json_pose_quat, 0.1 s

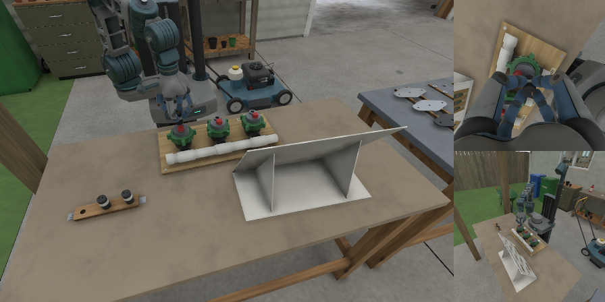R 342 4 159, 0 0 -100, -93 37 0, 21, tips 0 -19 157, 19 0 157, 0 21 157, -20 0 157. Base. Camera 1021 -12 647, -67 19 -72, 28 96 -1
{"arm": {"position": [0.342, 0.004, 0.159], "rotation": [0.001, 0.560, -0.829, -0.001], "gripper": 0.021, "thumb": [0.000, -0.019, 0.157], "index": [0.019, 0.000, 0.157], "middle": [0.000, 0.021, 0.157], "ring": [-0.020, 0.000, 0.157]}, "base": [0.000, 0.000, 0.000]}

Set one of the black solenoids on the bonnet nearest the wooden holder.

{"arm": {"position": [0.343, 0.004, 0.158], "rotation": [0.000, 0.355, -0.935, 0.003], "gripper": 0.006, "thumb": [0.000, -0.008, 0.152], "index": [0.002, 0.001, 0.148], "middle": [0.000, 0.002, 0.148], "ring": [-0.004, 0.001, 0.148]}}
